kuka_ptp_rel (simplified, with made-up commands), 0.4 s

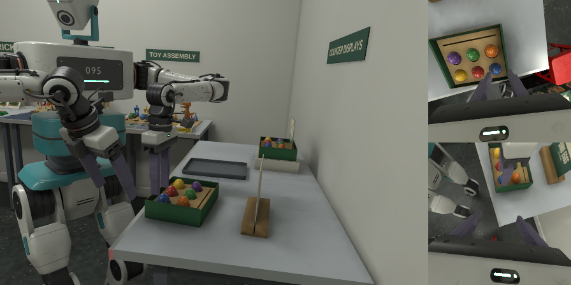R joints 86 44 -86 99 106 -74 -49, 453 -100 920, -9 42 -91, 98 20 0, 100. L joints 85 24 -90 103 85 -89 107, 416 57 869, 0 0 -100, 46 -89 0, 48. Torso joints 337. Base. Camera 1061 -424 1200, -66 71 -24, 72 69 5

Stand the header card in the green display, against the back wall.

R: PTP_REL {A1 0.16, A2 -5.55, A3 -0.16, A4 -3.97, A5 0.37, A6 -0.89, A7 -1.78}
L: PTP_REL {A1 -0.35, A2 4.69, A3 0.17, A4 3.82, A5 -0.45, A6 0.17, A7 2.53}
SET_torso({t1 1.0})
SET_base({forward 0.0, left 0.0, turn_left -2.99})
